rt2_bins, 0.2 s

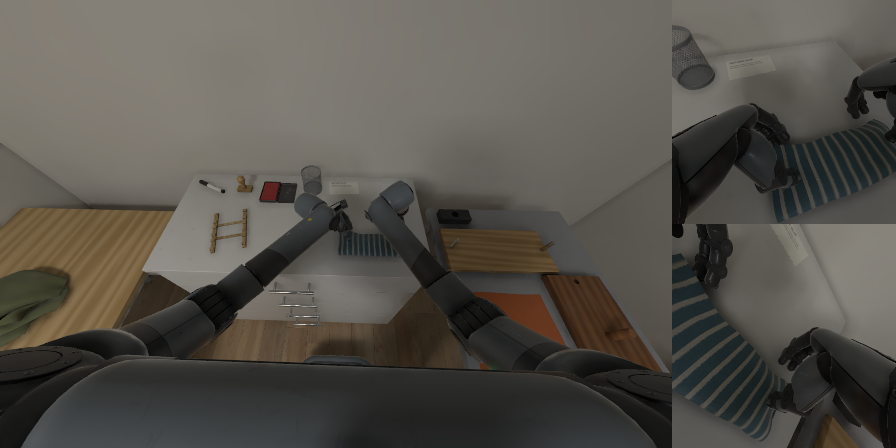R 569 -194 902, -35 -30 -89, 93 0 -36, 46, tips 17 15 124, 26 77 125, 6 78 124, -13 40 66. L 564 -26 898, -32 -52 -79, -93 0 37, 46, tips 17 -15 124, 26 -77 124, 6 -78 124, -13 -40 67. Base. Head 2 55. Camera 122 3 1576, 57 2 -82, 3 -100 0

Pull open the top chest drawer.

0 130 128 128 128 124 128 132 128 129 128 128 128 128 128 128 128 128 128 128 130 128 128 128 123 128 131 128 128 128 128 128 128 128 128 128 128 128 128 128 128 128 128 128
